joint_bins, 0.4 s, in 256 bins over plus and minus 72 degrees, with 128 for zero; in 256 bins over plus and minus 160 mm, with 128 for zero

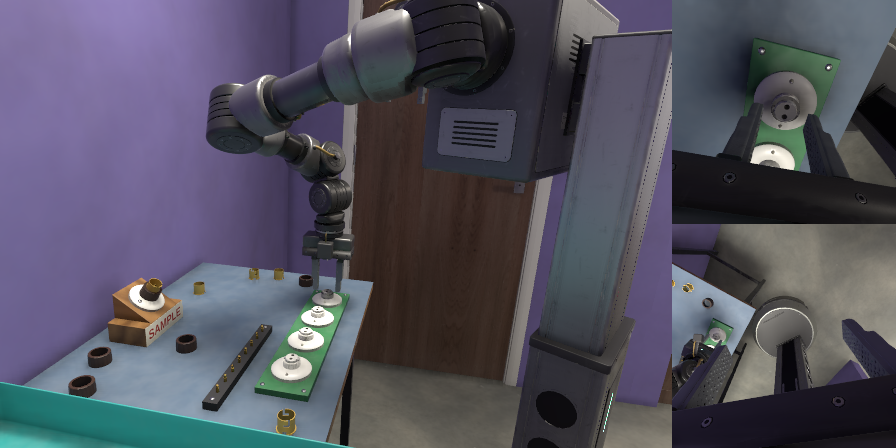R joints 150 25 -138 117 -52 41 -172, 453 -239 485, 0 0 -100, -26 -97 0, 110. L joints 73 16 -112 107 -69 -23 122, 387 117 56, 0 0 -100, -85 -52 0, 42. Torso joints 859. Camera -242 795 453, 65 -72 -26, -74 -68 4

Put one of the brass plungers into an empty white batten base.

128 128 128 128 128 128 128 255 128 146 126 144 129 122 124 50 128
